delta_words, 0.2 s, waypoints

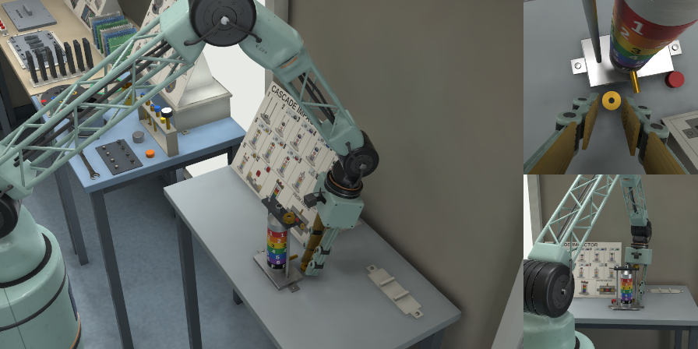R 127 1167 1154, -26 96 -5, -20 0 98, 35. Camera 2047, 0 61 79, 100 0 0

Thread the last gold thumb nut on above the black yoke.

R right 0 tipaway 0 close 14
